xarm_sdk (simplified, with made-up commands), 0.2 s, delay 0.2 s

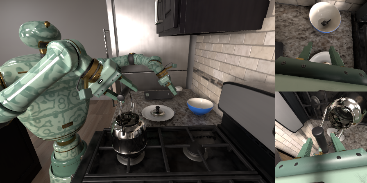R 587 113 1192, 24 70 -67, -60 -43 -67, 55. L 514 540 1055, 47 33 -82, 57 -82 0, 51. Camera 919 -151 1362, -68 64 -36, 70 72 -5
right.set_servo_cartesian([587.0, 113.2, 1192.4, -135.1, 18.8, -36.6])
right.set_gripper_position(425)
left.set_servo_cartesian([513.9, 540.4, 1055.4, -179.8, -35.0, 34.5])
left.set_gripper_position(397)

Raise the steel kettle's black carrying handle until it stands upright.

right.set_servo_cartesian([572.4, 68.3, 1238.1, -135.1, 18.7, -36.6])
left.set_servo_cartesian([513.7, 540.0, 1055.7, -179.8, -35.1, 34.5])
